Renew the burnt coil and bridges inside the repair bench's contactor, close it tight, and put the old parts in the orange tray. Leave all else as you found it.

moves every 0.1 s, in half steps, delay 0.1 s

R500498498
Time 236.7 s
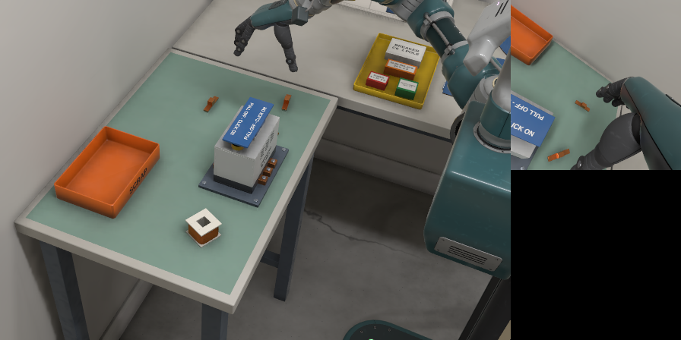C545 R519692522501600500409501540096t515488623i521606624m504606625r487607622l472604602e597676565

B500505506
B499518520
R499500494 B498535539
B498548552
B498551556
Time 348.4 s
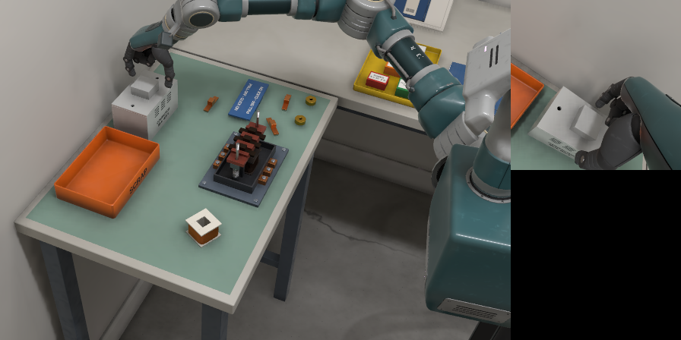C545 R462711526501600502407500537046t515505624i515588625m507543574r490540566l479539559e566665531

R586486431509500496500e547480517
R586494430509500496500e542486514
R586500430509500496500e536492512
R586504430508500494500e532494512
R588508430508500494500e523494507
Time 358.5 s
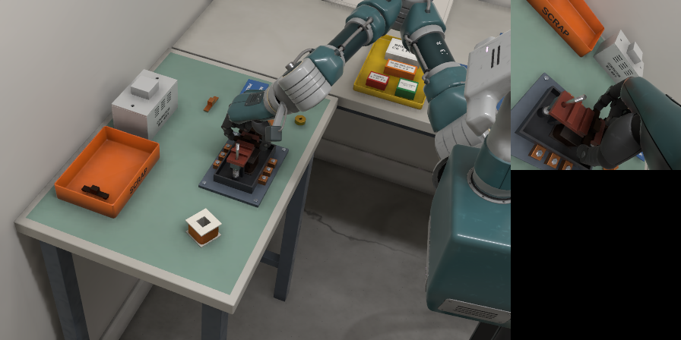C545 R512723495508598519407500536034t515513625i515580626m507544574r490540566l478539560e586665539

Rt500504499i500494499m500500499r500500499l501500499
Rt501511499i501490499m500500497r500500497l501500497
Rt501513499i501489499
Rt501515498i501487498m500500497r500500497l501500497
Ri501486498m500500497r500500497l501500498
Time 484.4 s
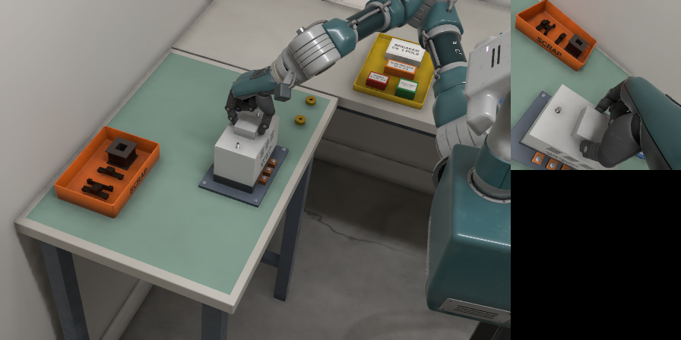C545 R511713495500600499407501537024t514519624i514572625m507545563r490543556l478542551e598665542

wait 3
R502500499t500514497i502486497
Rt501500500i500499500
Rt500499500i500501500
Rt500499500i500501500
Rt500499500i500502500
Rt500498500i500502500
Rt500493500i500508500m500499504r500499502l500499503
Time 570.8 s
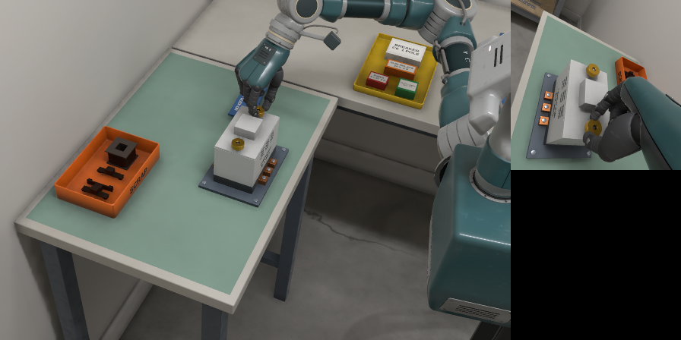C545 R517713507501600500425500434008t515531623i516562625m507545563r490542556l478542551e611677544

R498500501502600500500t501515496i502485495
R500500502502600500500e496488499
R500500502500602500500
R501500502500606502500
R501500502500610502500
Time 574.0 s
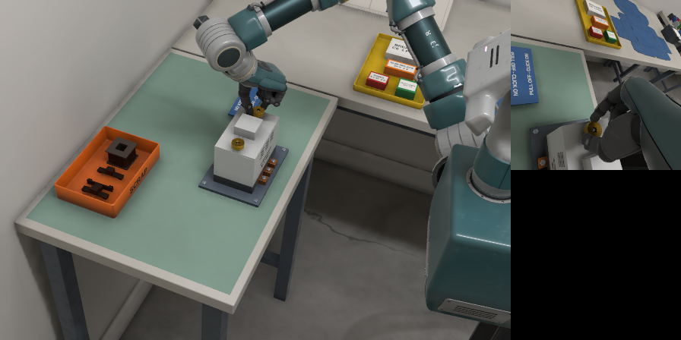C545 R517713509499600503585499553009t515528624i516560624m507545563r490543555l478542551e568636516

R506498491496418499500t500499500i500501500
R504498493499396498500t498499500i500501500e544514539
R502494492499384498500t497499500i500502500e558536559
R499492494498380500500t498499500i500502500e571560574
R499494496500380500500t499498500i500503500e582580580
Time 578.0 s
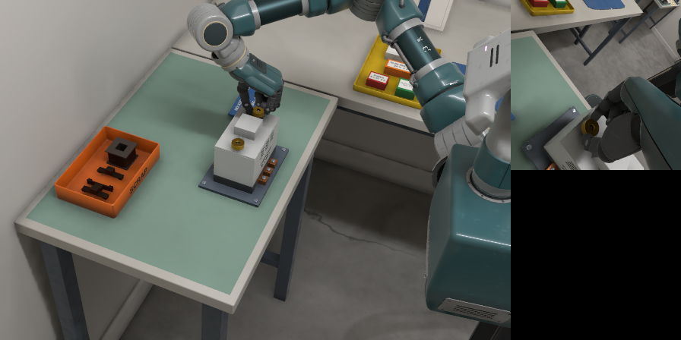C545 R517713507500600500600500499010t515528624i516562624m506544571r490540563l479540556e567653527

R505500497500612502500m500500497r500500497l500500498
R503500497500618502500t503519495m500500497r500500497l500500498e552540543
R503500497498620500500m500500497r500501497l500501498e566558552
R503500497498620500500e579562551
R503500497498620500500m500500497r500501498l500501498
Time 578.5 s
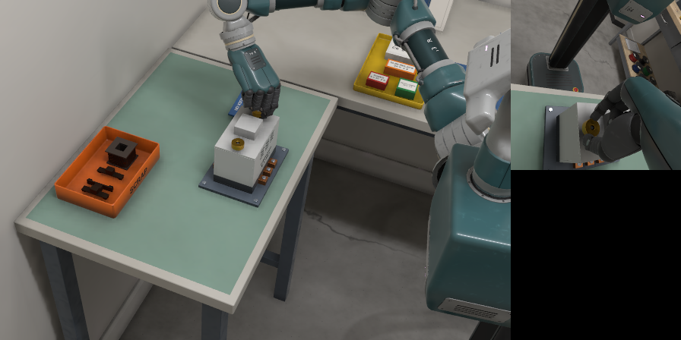C545 R517713507500600501554500416010t513528624i516562624m506544566r490540558l479541553e578660535

R503500497498620500500
R503500497500620500500
R500500498500620502500t506518495m500501499r499501499l500501499
R500502498500616502500
R499502498500610502500
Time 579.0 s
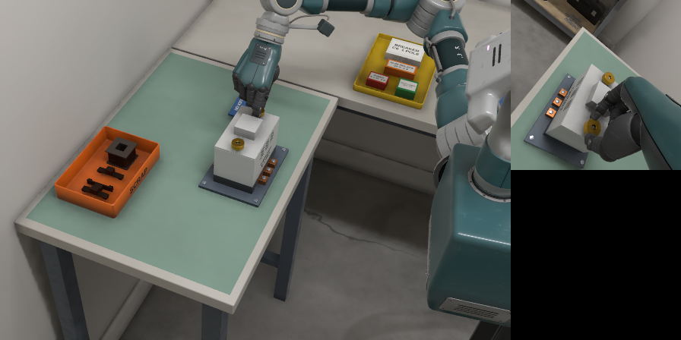C545 R517713507500600500452501412009t512530624i516563625m506545563r490541556l478542551e603671543

R499504498500604500500t508516495r500502499
R499502498500602500500
R500500498500600500500
R500500498500600502500
R500500498500600502500
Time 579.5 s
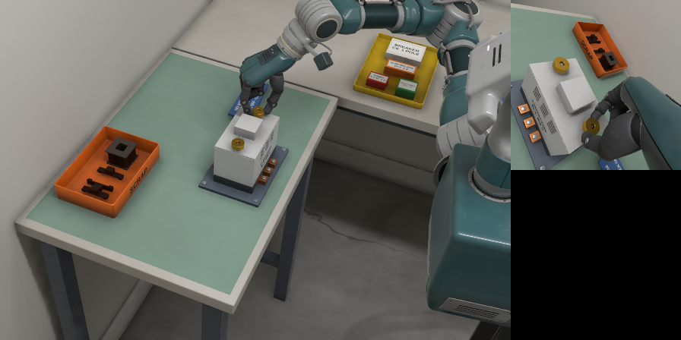C545 R517713507501600500401501484009t517530624i516564625m506545563r490543556l478542551e614679544

R500500498500572502500t502515495i502484495
R500500498502534500500
hold
hold
Rt501515496i502487496
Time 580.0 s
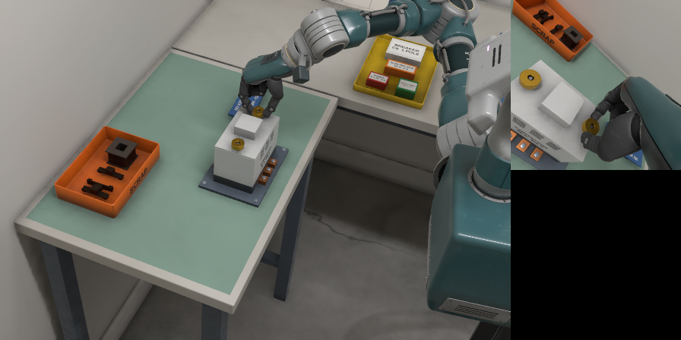C545 R516713507500600500403500526011t517529624i515564625m506545563r490543556l478542551e611676544

Rt500507498i501494498
Rt500499500i500501500
Rt500499500
Rt500498500i500501500
Rt500498500i500502500
Rt500498500i500502500
hold
Rt499498500i500502500m500499505r500498504l501498503
Rm500499506l500499503
R501498496500496500500m500500506r500498507l500499504
R501498496500476500500t499500500i500501500m500500502r500500504l500499502
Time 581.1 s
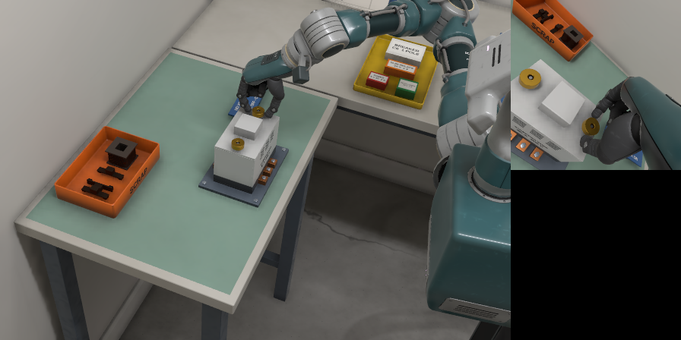C545 R516713507500600500403500525016t516525624i515568625m507544568r490541559l478541554e611676544

R501500496500450500500m500500502r500500502l501498504
R503502497500432500500t499500500m500500502r500500502
R503500497500428500500l501499503
R500498498500448502500m500500502r500500502l500500502
R500498498m500500502r500500502
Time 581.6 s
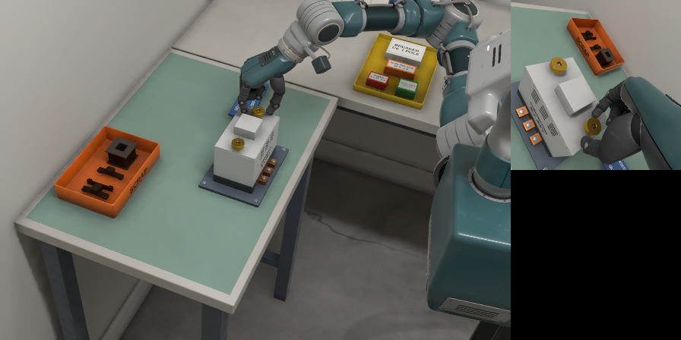C545 R517714507501600500403501477017t515524624i515569625m507544571r490541564l479539558e614680544

Rm500500502
Rm500500502r500499501
hold
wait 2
R503500497
hold
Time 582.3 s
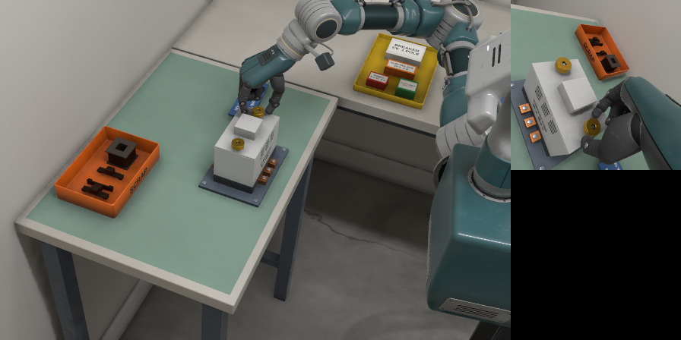C545 R516714507500600499404500473017t515524624i515569625m507544574r490540566l479539559e615680544

hold
R502500499
hold
Rt500503500i500498500
Rt500509500i500493500
Rt500510500i500490500
Rt500504499i500497499
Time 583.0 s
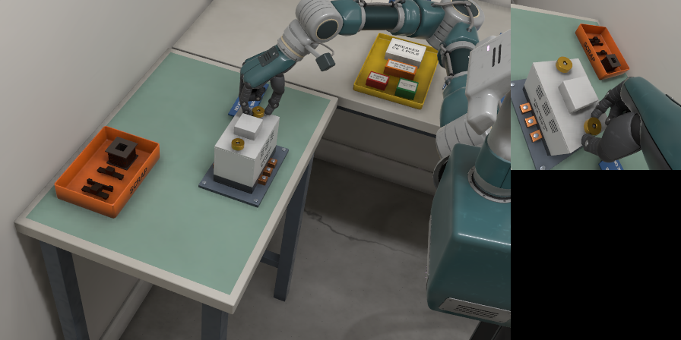C545 R517714507500600500404500473011t515529624i515566625m507544574r490540566l479539559e615680544

Rt501514495i502486495m500500498r500501498l500500498
Rt503527489i505474489m500500497r500500497l501500497
R500498498500506500500t504532486i506470486m500500497r500500497
R500498498500526500500m500500497r500500497l501501497
R499498498502546500500t504532486i503470486m500500497r500500497
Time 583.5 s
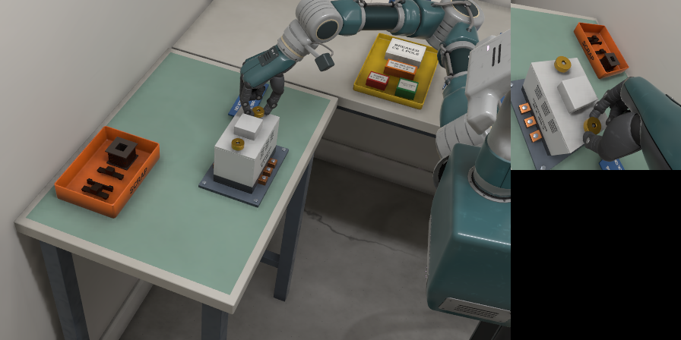C545 R517714507500600499403500476008t515531624i517564624m507544571r490540563l479539556e615680544

R500498500502556500500m500500497r500500497l500501498
R500498500500558500500t505532486m500500497r500500497l500500498e488484499
R500498500500558500500
R500496500500558500500m500500497r500501497l500501498
R500498500500558502500
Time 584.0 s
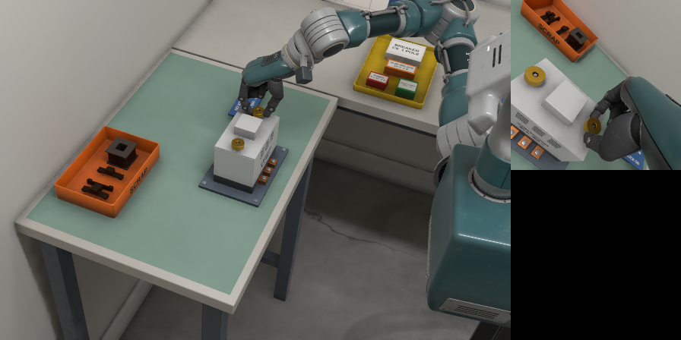C545 R517714507501600500403501526008t514531624i517563624m507544566r490540559l479540553e612677544

R500498500500558502500e463466493
R500498500500558500500m500501498r499501499l500501499
R500498502500560498500t509533486
R501498502500560500500
R501498502500558500500t510533485r500502499e452462485
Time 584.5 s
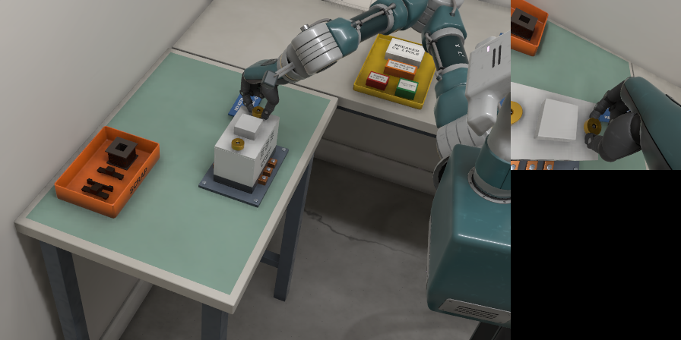C545 R516714507500600499429500571008t511530624i517562624m507545563r490542557l478542551e601668543

R501498502500558500500
R502498499500488500500
Rt513534485i503473487
hold
hold
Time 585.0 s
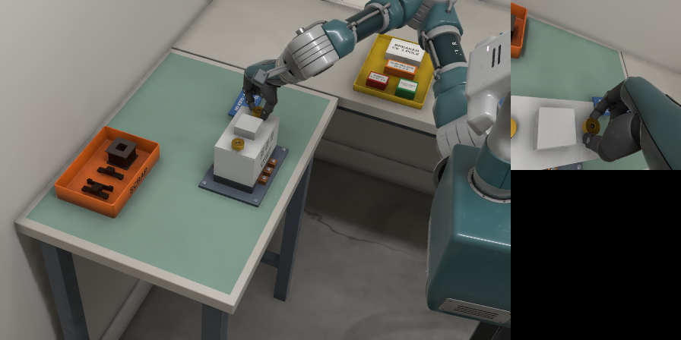C545 R517714508499600499437500578009t515530624i517562624m507545563r490543556l478542551e598666542

hold
Rt506525491i502480492
Rt502507498i500494498
Rt501499500i501500500
Rt501499500i502501500
Rt501499500i501501500
Rt501498500i500502500
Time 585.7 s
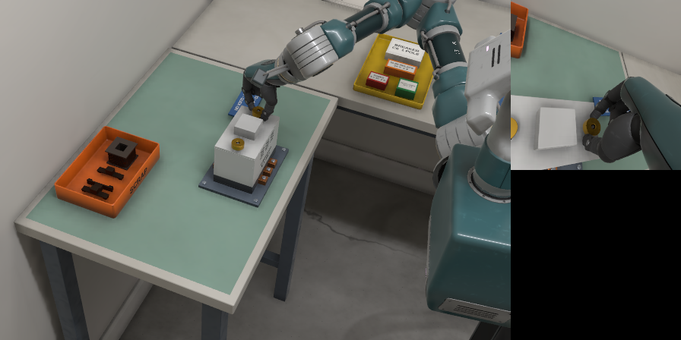C545 R516714508499600499437500577012t514527624i517564625m507545563r490543556l478542551e597665542

Rt501492500i499507501m500499502r500499502l500499501
Rt501487500i499514501m500499506r500498503l501498503
Rt501485500i499518501r500498506l501497504
Rt500486500i499517500m500500506r500499504l501499505
Rm499500506
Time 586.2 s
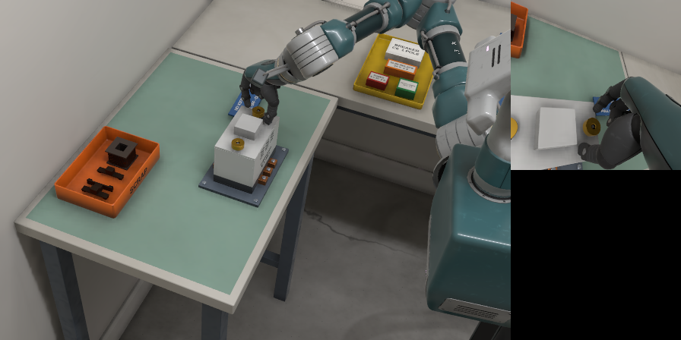C545 R516714508499600499437500578035t515513624i516581626m507544568r490541560l479539555e597665542

Ri499504500r500500502l500500502
Ri499500500r500500502l500500502
Ri500499500m500500501r500500502
R501494496r500500502l500500502
R503474497r500500502
R501456502
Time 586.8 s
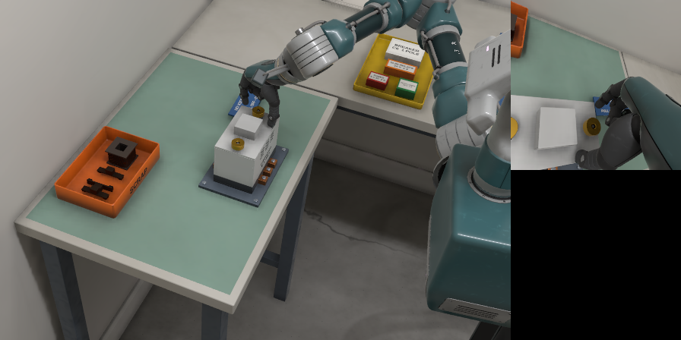C545 R516714507500600499437500578044t515506624i515587626m506544574r490541564l478539559e597665542

R500462518502492500500r500499501
R497480540502484500500r500499501
R496508569500478500500
R494530587500472500500
R493546593502470500500
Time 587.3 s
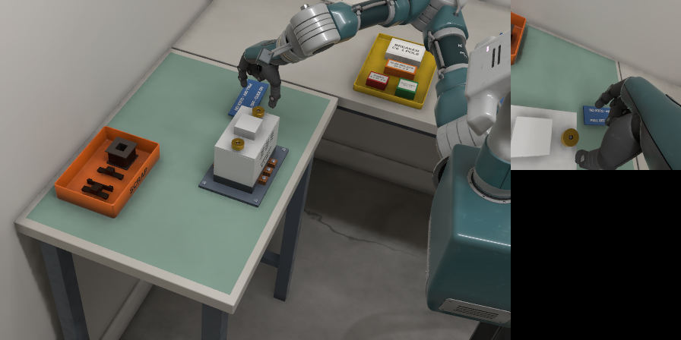C545 R516708516500600499429500571044t515506624i515587626m506544574r490540566l478539560e604669543

R494554589502468500500
R494560587502468500500
R495564583502470500500
R496568573502470500500
R494566560502472500500
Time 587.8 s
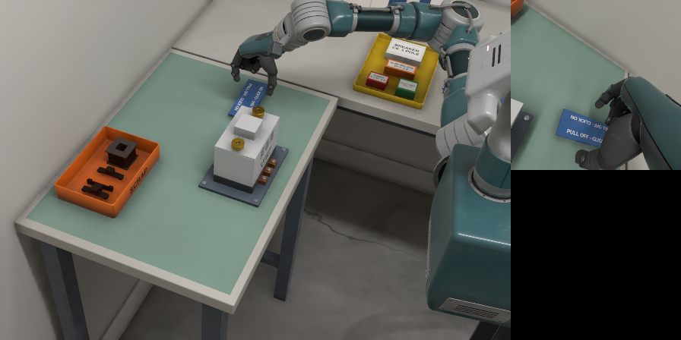C545 R514722540500600500413500548044t515506624i515587626m506544574r490540566l478539560e617683544

R497556540502478500500
R499540520500486502500
R501520506500494502500
hold
R501498496
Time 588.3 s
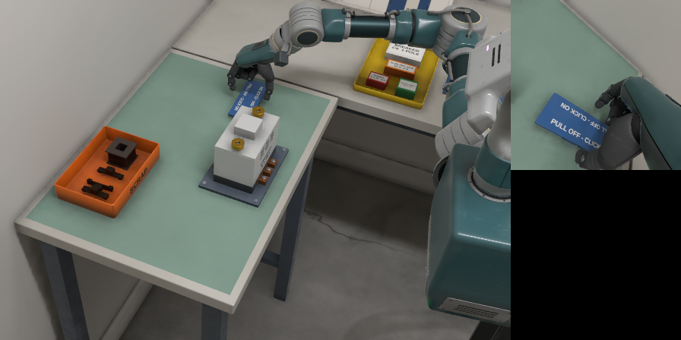C545 R513735550500600500406500533044t515506624i515587626m506544574r490540566l478539560e620686544

hold
hold
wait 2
R500496498
hold
hold
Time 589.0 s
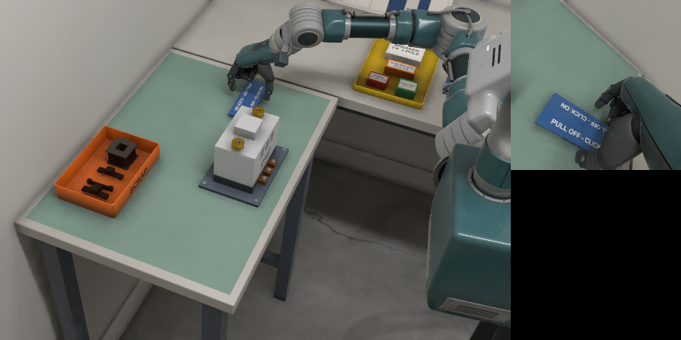C545 R513735550500600500406500533044t515506624i515587626m506544574r490540566l478539560e620686544

hold
R500510498
R500522498
R502526499
R502520499
R500510498
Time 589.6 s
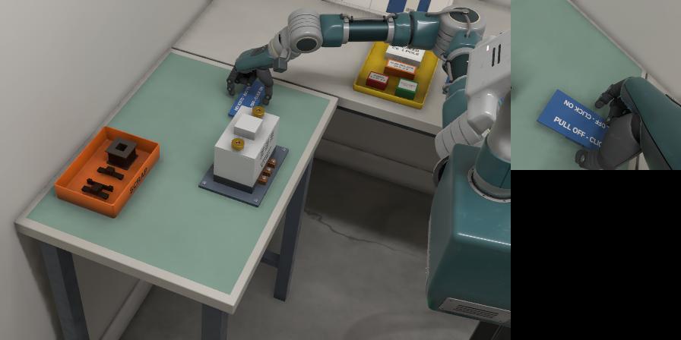C545 R513739550500600500406500533044t515506624i515587626m506544574r490540566l478539560e619686544

hold
R501500496
hold
Rt500503500i500499500
R502498499t500508500i500493500
R504500499t500512500i500489500
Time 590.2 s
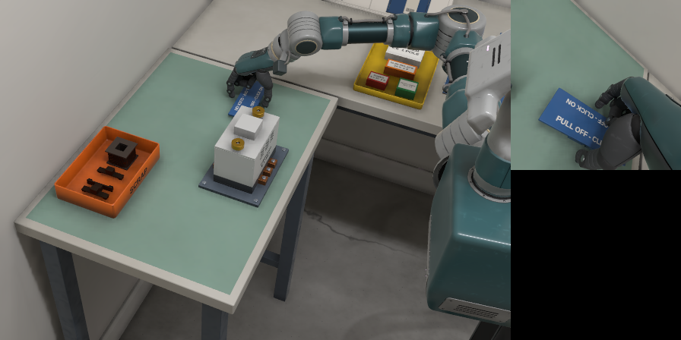C545 R513740550500600500406500533043t515507624i515587626m506544574r490540566l478539560e619686544

Rt500511500i500489500
R502500499t500510500i500488500
Rt501500500i500497500
Rt501505499i501493498m500500498r500500498l501500499
Rt501511498i501489497m500500497r500500497l501500497
Rt500513498i501488498m500500497r500500497
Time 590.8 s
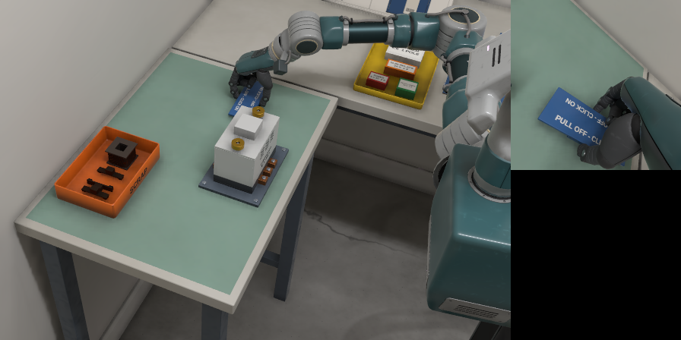C545 R513740550500600500406500533032t515514624i515577625m506544573r490540565l479539559e620686544

R500496498t500515498i501488498m500500497r500500497l501500497
R500490498t500514498m500500497r500500497
R501466496i501487498m500500497r500500497l501500498
R503440488m500500497r500500497l500500498
R502418474
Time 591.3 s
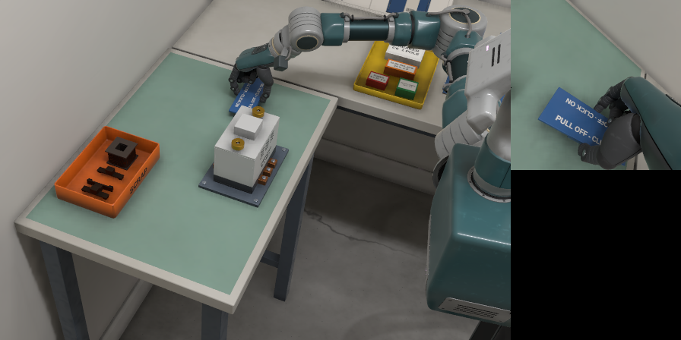C545 R513736550500600500406500533030t515515624i515576625m506544568r490540560l479539555e620686544

R500408457m500500497r500501497l500500498
R498410438500502498500
R499418426m500500497l500501498
R499428416500502500500
R500438410500502500500m500501498r499501499l500501499e473470500
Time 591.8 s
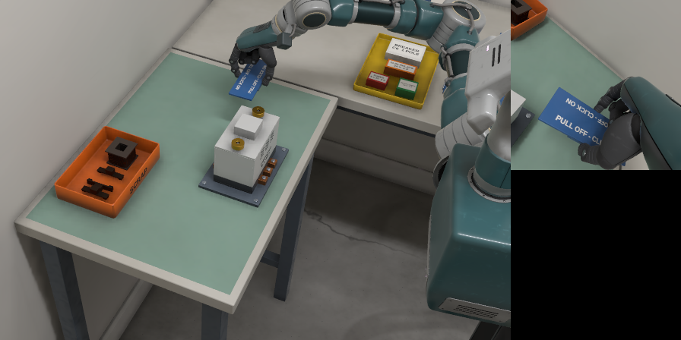C545 R513714536500600500406500534030t515515624i515576625m506544564r491541557l479540552e616682544

R500448403500502500500e467462499
R499456399500502500500e462454495
R498466395500502500500r500502499l500501499e456454494
R498474395
R500492402500502500500
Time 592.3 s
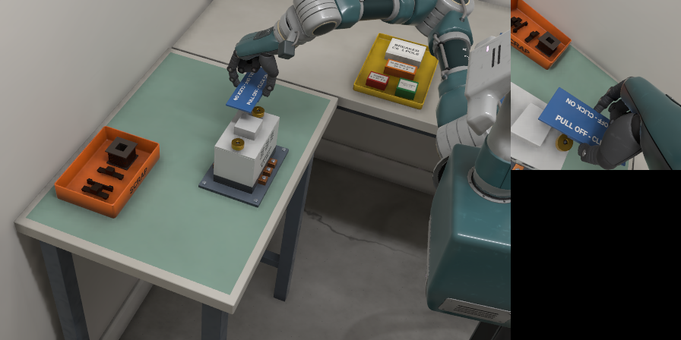C545 R512703510500600501407500536031t515515624i515576625m506545562r490542556l478541551e607672544

R501506416
R500522447
R500528473498500500500
R500520490
R501506496
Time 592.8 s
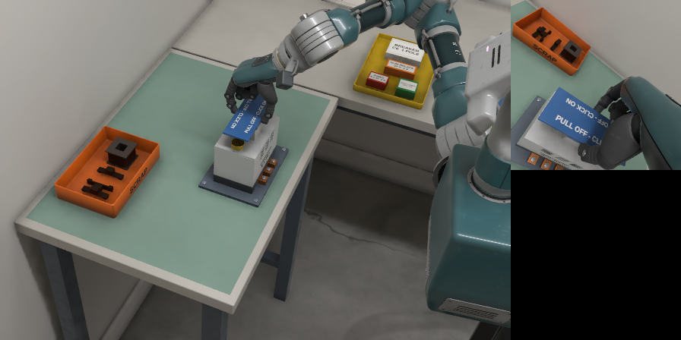C545 R511707495500600500407500537031t515515624i515576625m506545562r490543556l478541551e597666542

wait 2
R502500499
R502502499
R501506496
R501508496
R501510496
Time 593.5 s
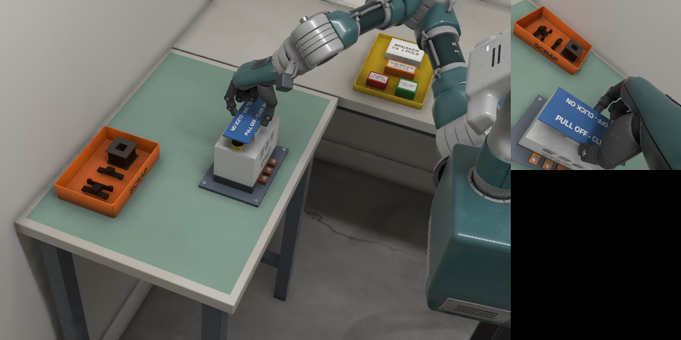C545 R511707495500600500407500537031t515515624i515576625m506545562r490543556l478541551e597666542

R502510499
R502508499
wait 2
Rt500510499i501490499
Rt500503500i501497500
Rt500499500i500501500
Rt500499500i500501500
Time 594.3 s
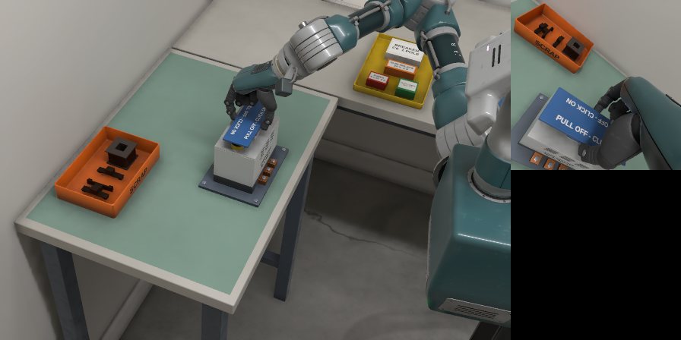C545 R511710495500600500407500537033t515513624i515578625m506545562r490543556l478541551e597667542

Rt500498500i500501500
Rt500498500i500502500
Rt500495500i500506500m500500502r500499501l500499501
Ri500507500m500499506r500499502l501497503
Ri500505500m500498507r500498506l500499504
Rm500499507r500499504l501499503
Rm500500506r500497504l501500506
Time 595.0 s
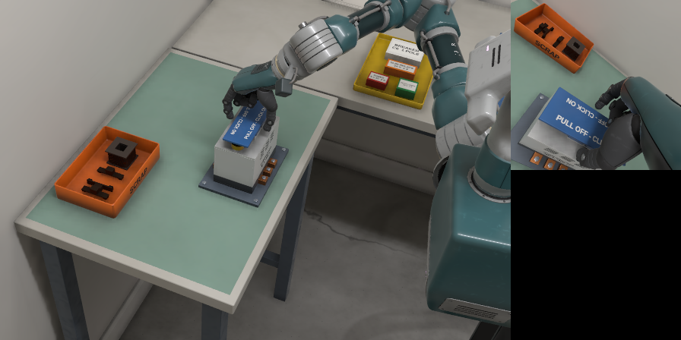C545 R511710495500600500407500537041t514508624i515585625m506543569r490541560l478540554e597667542

Rr500498503
R500496498r500499503
R500490498m500500501
R502482499r500500502l500500501
R502480499r500501502
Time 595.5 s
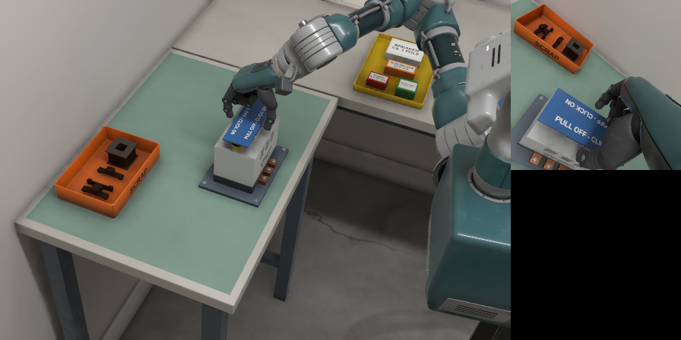C545 R511709495500600500407500537042t515508624i515586625m506543574r490539564l479539559e597667542

R502482499
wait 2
R500498498
hold
Rt500503500i500497500
Rt500509500i500491500
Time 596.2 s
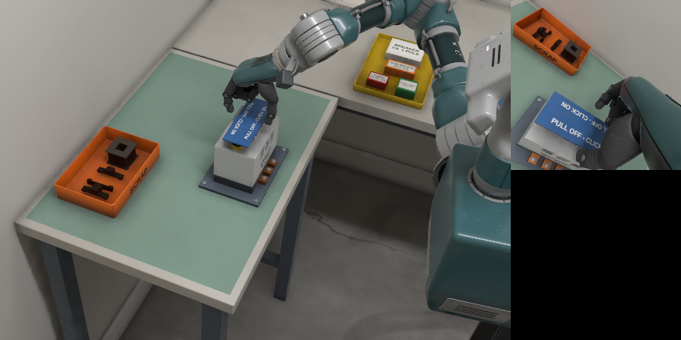C545 R511706495500600500407500537042t515508624i515586625m506543574r490540566l479539560e597666542

Rt500512500i500488500
Rt500511500i500488500
Rt500509500i500490500
Rt500508500i500495500
Rt500502500i500496500
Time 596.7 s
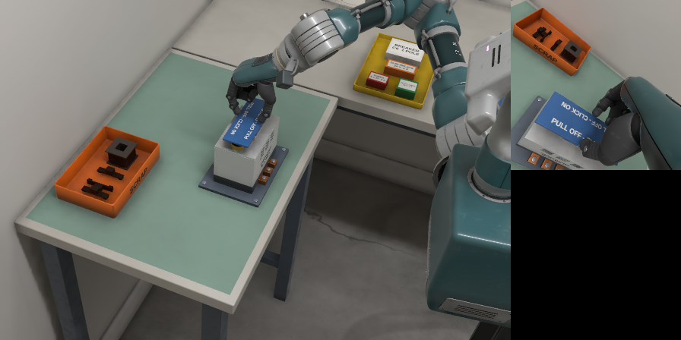C545 R511706495500600500407500537019t514522624i515570625m506543574r490540566l479539560e597666542

Rt501503500
Rt501509498i501488497m500500499r500500499l500500499
Rt500501500i500499500m500500501r499500500l501500500
Rt501507498i501493498m500501500l500500499
R500504498t500497501i500505501m500500501r500500501l500500501
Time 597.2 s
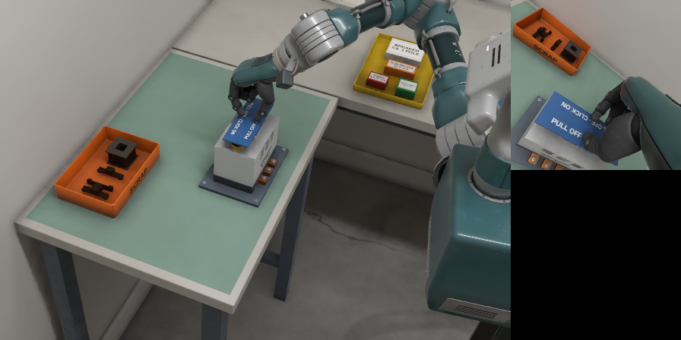C545 R511706495500600500407500537009t515529624i516564625m506543574r490540566l479539559e597666542

R500508498
R502510499i499505501
R502510499
R503514497l500500499
R502518499t500497501e506502501
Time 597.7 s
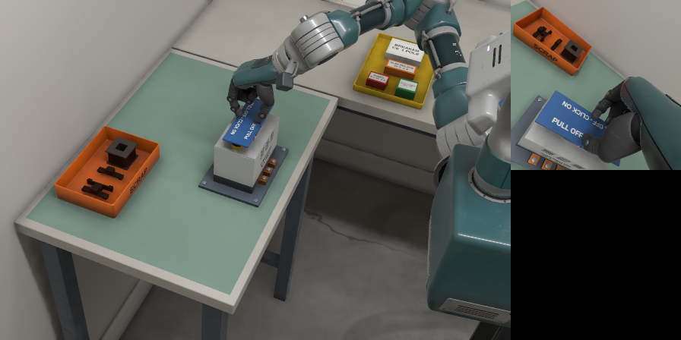C545 R511707495499600500407500537012t515528624i515567625m506543575r490540566l479539560e597666542

R500522498t500497501
R502524499t500497501
R502530499t500496501i500501501
R502534499
R498502500500500500500t500495501
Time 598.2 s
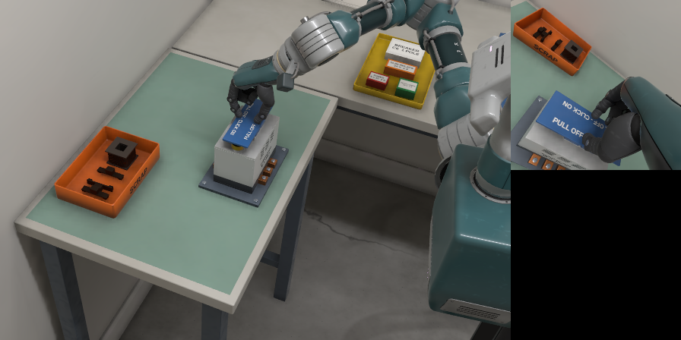C545 R511707495499600500407499537012t515528624i515567625m506543575r490540566l478539559e597666542

R499502498500500498500
R499502498t500495501
Rt501500500
hold
hold
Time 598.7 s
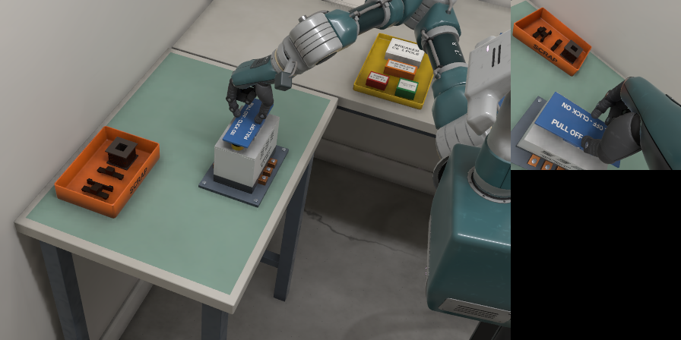C545 R511707495500600500407500537015t514525624i515568626m506543574r490540566l478539559e597666542

R505490497500500498500i500499499
R505476497t501500501
R503464497t500501500
R503466497
R501478496
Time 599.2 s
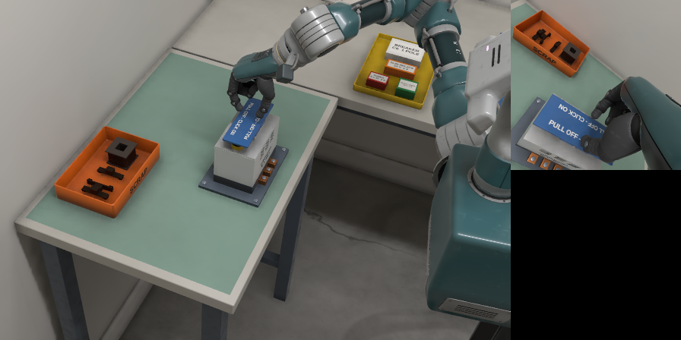C545 R511702495500600500407500537014t515526625i515567625m506543574r490540566l478539559e596665541

hold
hold
hold
R513474495t500494500i500507500
R525448489t500488500i500512500
R532430485t500484500i500516500e515476495
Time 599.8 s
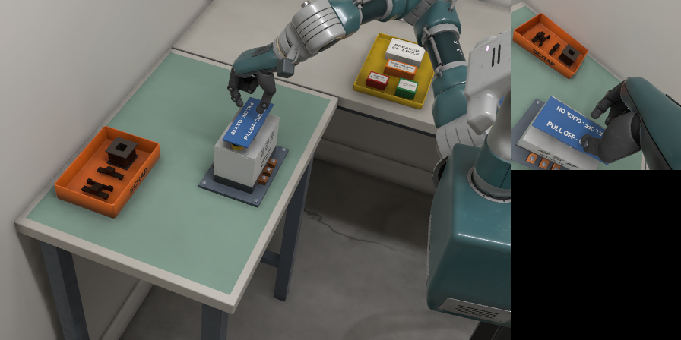C545 R512699495501600500407501537016t515525624i515568625m506543574r490540566l478539559e597663541

R533428483t500483500i500516500
R528438486
R521456490t500494500
R512476494
hold
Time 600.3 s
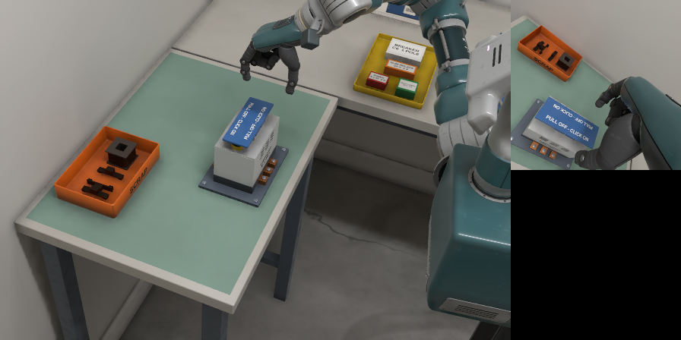C545 R519683492500600500407500537046t515505625i515589625m506543574r490540566l478539559e599658540

hold
hold
hold
hold
hold
